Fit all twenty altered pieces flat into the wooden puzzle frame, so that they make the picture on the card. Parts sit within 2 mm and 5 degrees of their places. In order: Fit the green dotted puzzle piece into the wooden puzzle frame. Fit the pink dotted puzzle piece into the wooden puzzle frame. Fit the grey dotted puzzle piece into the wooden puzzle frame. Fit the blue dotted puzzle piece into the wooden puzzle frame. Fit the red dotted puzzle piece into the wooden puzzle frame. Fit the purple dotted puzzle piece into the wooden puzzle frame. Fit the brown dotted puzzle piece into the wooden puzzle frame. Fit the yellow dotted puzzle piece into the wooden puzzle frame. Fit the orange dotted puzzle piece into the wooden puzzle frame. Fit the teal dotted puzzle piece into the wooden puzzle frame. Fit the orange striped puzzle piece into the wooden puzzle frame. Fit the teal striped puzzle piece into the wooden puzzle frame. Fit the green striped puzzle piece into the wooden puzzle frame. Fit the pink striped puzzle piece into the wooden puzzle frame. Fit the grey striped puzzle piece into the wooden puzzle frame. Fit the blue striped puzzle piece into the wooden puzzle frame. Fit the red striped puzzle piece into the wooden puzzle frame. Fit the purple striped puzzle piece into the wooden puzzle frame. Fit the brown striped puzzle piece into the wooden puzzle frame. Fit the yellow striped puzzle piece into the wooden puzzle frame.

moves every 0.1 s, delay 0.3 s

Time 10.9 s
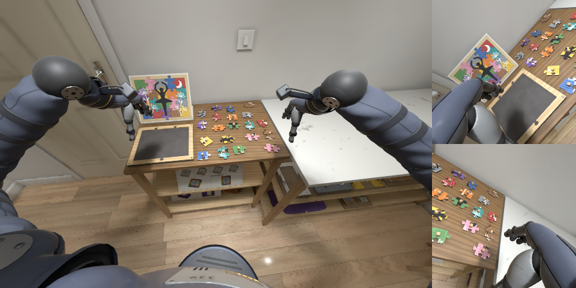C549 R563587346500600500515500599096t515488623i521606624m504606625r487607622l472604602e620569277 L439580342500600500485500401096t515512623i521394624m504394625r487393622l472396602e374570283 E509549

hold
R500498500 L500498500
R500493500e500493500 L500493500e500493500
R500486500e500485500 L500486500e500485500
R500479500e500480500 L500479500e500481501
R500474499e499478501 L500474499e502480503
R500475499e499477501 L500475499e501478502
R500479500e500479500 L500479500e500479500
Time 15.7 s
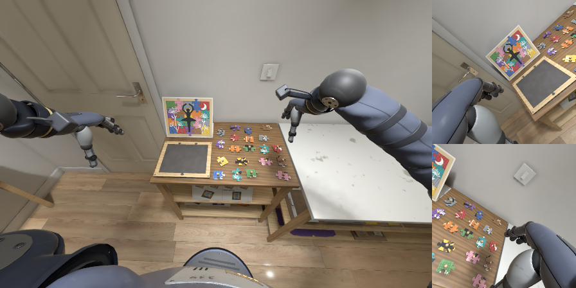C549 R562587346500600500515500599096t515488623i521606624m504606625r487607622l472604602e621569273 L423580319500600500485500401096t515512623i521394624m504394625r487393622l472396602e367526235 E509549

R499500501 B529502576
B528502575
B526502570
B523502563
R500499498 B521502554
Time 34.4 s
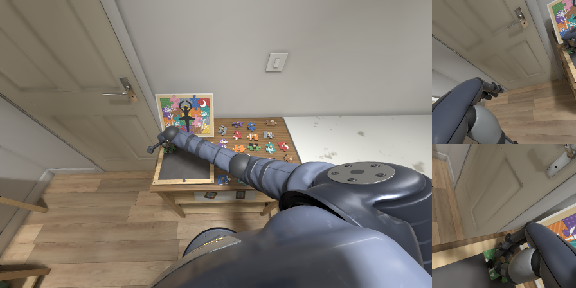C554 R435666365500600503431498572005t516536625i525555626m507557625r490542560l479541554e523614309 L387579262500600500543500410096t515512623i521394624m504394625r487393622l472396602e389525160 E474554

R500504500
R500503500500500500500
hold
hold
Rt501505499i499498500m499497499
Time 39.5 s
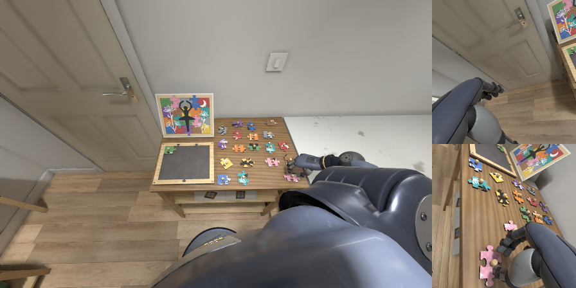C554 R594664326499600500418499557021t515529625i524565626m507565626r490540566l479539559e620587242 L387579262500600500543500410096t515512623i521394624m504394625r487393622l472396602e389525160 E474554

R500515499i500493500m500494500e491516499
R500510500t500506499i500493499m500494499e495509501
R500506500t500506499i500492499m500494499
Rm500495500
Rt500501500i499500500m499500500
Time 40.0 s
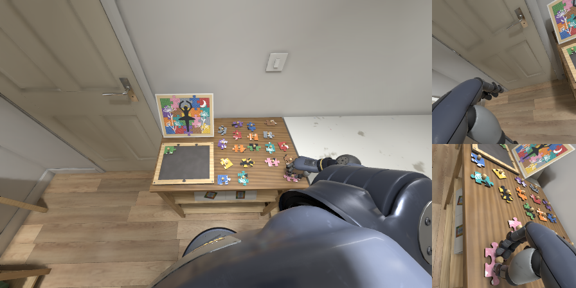C554 R594669326499600500418499557011t516534625i524559626m507560626r490540566l479539559e617592241 L387579262500600500543500410096t515512623i521394624m504394625r487393622l472396602e389525160 E474554

Rr500500499
Rm500501499
R500499500l500500499
R500494500r500500499
R500488500e498501496
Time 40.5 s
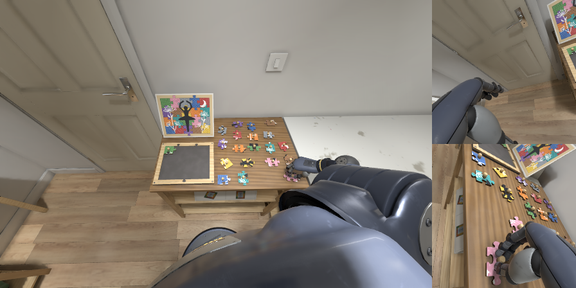C554 R594670326500600500418499557008t515535625i523557626m506559625r490540566l479539559e616593241 L387579262500600500543500410096t515512623i521394624m504394625r487393622l472396602e389525160 E474554

R499480500e496504493
R499476500500500500500e495504493
R500484500e497502496
Re499501500
hold
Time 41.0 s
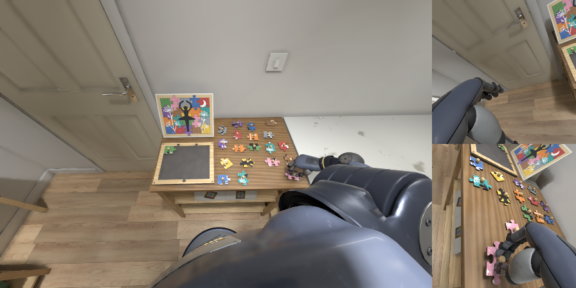C554 R594663326500600500418499557008t515535625i523557626m507559625r490540565l478539558e616593239 L387579262500600500543500410096t515512623i521394624m504394625r487393622l472396602e389525160 E474554

hold
R492498503500502500500
R480496505500505500500
R464495509500509500500
R451495512500513500500t499500499
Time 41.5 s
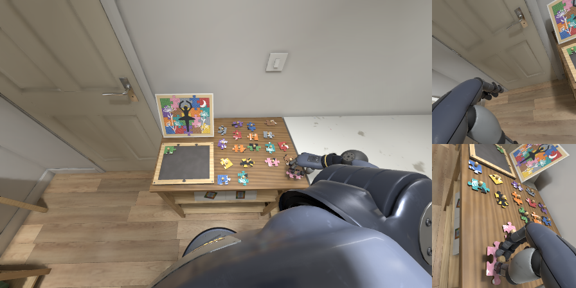C554 R594661326500600500418500557008t515535625i523557626m507559625r490540565l478539558e615594238 L387579262500600500543500410096t515512623i521394624m504394625r487393622l472396602e389525160 E474554

R444495515500515500500e487521507
R442496516500516501500e480530510
R442497516500516501500t500501500e471537512
R442498515500516500500e462542514
R442499515500516500500e454543516
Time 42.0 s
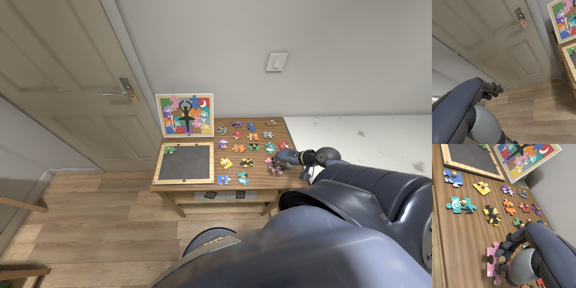C554 R571658332500600500431500573008t515535624i523557626m507559625r490540565l478539558e612600240 L387579262500600500543500410096t515512623i521394624m504394625r487393622l472396602e389525160 E474554

R442499516500516500500e447542517
R442498516501516500500
R442499516501516500500
R442499515500516500500e447522524
R442499515500516500500t501501500e464513535
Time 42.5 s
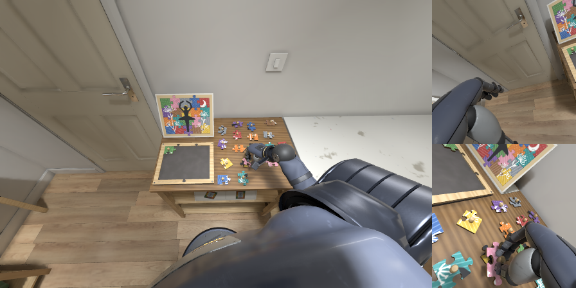C554 R539658341499600500456500590008t515535624i523557626m507559625r490540565l478539558e590621249 L387579262500600500543500410096t515512623i521394624m504394625r487393622l472396602e389525160 E474554

R442500516500516500500e474506544
R443500516500516500500e474502549
R443500516500516501500e471498551
R442500515500516501500e466494552
R441500515499516501500e461489552
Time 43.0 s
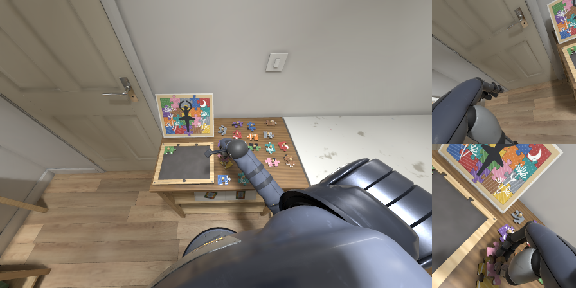C554 R507657349499600500485500599008t515535624i523557626m507559625r490540565l478539558e565632266 L387579262500600500543500410096t515512623i521394624m504394625r487393622l472396602e389525160 E474554

R442501515499516501500e457483550
R443502516500516500500e448481539
R443502516500515500500e438480523
R443503514500515501500e436475517
R446505512500514501500e442468520
